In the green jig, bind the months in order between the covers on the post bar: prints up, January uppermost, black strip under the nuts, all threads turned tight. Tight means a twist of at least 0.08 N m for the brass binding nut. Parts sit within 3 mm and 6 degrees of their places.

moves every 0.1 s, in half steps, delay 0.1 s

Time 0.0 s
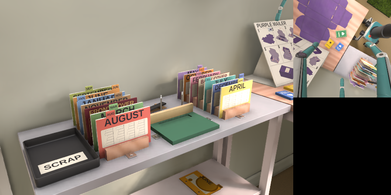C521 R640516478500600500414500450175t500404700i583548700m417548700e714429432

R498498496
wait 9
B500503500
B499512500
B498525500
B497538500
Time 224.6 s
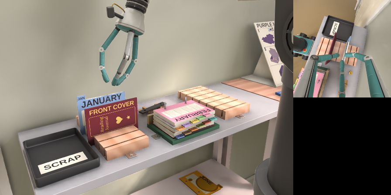C521 R475552425469593479466510594021t500483700i515508700m486508699e586488410

R455508492529474467500
R455510492529476467500
R461510491526478471500
R468508492522482475500
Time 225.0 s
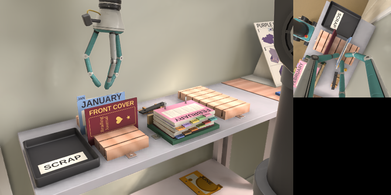C521 R469554425490599491454503589021t500483700i515508700m486508699e568484411

R478504495516488482500
hold
hold
hold
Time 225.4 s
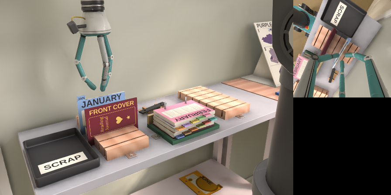C521 R466555425500600499448501585021t500483700i515508700m486508699e557481410

hold
hold
R500498496
R501498493
hold
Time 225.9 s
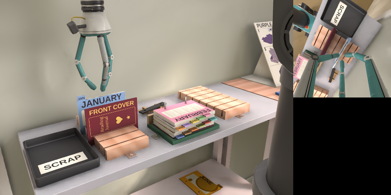C521 R466555425500600500448500586021t500483700i515508700m486508699e557481410

hold
hold
R498510496
R499522498
R499536498
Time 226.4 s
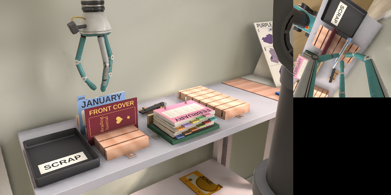C521 R466556425500600500448500586021t500483700i515508700m486508699e557481409

R499540498t500504500i497499500m502499500e497508493
R499540498t500506500i495498500m504498500
R499532498t500506500
R501520497t500506500i496497500m504498500
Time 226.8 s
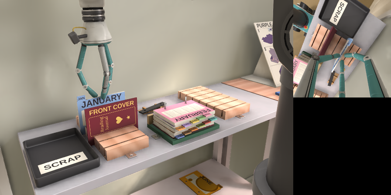C521 R466562425500600499448501586016t500487700i512507700m487507699e556483408

Rt500506500i496497500m504498500
Rt500506500i496497500m504498500
Rt500500499i500499500m504497500
R499500498m504496500
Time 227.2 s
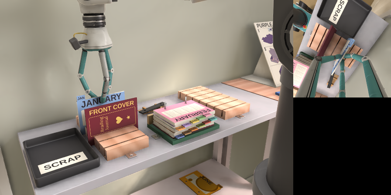C521 R466565425500600500448500586007t500492701i509506700m491506700e556484407

Rm505496499
R498486496t500503499i497498499m502498499
R498462496t500510497i488493495m510493495
R498428496t500517494i480489491m518489491
